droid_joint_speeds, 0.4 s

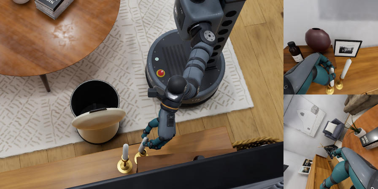R joints 53 35 -13 144 32 -95 139, 447 -117 864, 66 75 4, 74 -63 -24, 96, tips 15 -12 123, 21 106 124, 4 106 125, -13 107 122, -28 104 102. L joints 110 57 -29 59 12 -107 62, 418 593 926, 61 6 -79, 9 -100 0, 11, tips 16 -34 124, 21 -59 125, 3 -60 126, -12 -54 122, -27 -56 109. Torso joints 326. Camera 587 965 2254, -13 -37 -92, -97 22 5

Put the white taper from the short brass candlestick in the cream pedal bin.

[0.00, 0.00, 0.00, 0.00, 0.00, 0.00, 0.00, 0.00, 0.000, 0.000, 0.000, 0.000, 0.000, 0.000, 0.000, 0.000, 0.000, 0.000, 0.000, 0.000, 0.000, 0.000, 0.000, 0.11, -0.06, -0.04, -0.11, -0.06, 0.02, -0.04, 1.00, 0.000, 0.000, 0.000, 0.000, 0.000, 0.000, 0.000, 0.000, 0.000, 0.000, 0.000, 0.000, 0.000, 0.000, 0.000, 0.000]
